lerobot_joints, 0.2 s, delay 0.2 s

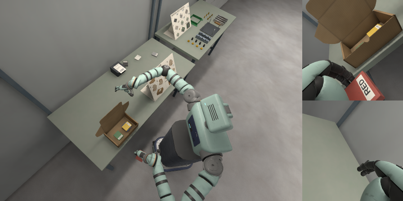R joints 53 76 -37 101 84 -94 86, 552 -393 1021, -1 0 -100, 92 -39 -1, 81, tips 13 -23 96, 17 103 96, 3 103 97. L joints 75 58 -81 122 62 -64 78, 447 85 915, 0 0 -100, -83 56 0, 50, tips 13 -5 105, 18 -68 106, 3 -68 105. Torso joints 261. Base. Camera 517 239 2045, -16 -47 -87, -99 12 11
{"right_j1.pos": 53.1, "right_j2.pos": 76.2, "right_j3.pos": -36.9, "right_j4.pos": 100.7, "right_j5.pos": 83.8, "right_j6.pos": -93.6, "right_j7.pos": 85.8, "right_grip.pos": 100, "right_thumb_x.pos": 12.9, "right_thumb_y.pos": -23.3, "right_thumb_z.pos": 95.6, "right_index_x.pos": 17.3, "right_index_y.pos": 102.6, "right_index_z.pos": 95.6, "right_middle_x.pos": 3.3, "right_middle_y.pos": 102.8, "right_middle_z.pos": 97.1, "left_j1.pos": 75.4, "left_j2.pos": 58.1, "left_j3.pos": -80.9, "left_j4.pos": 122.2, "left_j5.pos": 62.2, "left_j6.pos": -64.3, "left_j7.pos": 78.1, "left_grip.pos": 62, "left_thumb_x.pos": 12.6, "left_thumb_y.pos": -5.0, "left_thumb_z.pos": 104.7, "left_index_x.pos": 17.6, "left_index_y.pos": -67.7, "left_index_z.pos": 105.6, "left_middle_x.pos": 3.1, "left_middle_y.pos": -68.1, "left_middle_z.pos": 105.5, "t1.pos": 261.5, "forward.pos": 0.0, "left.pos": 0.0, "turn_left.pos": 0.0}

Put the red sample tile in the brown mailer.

{"right_j1.pos": 50.7, "right_j2.pos": 70.6, "right_j3.pos": -36.1, "right_j4.pos": 87.1, "right_j5.pos": 77.5, "right_j6.pos": -80.6, "right_j7.pos": 67.0, "right_grip.pos": 100, "right_thumb_x.pos": 13.0, "right_thumb_y.pos": -24.0, "right_thumb_z.pos": 95.2, "right_index_x.pos": 17.3, "right_index_y.pos": 101.9, "right_index_z.pos": 96.3, "right_middle_x.pos": 3.3, "right_middle_y.pos": 102.8, "right_middle_z.pos": 97.1, "left_j1.pos": 75.5, "left_j2.pos": 58.2, "left_j3.pos": -80.9, "left_j4.pos": 122.5, "left_j5.pos": 62.2, "left_j6.pos": -64.4, "left_j7.pos": 78.2, "left_grip.pos": 44, "left_thumb_x.pos": 12.5, "left_thumb_y.pos": -19.2, "left_thumb_z.pos": 103.7, "left_index_x.pos": 17.9, "left_index_y.pos": -60.0, "left_index_z.pos": 104.3, "left_middle_x.pos": 2.5, "left_middle_y.pos": -62.4, "left_middle_z.pos": 104.5, "t1.pos": 261.5, "forward.pos": 0.1, "left.pos": 0.0, "turn_left.pos": 0.0}
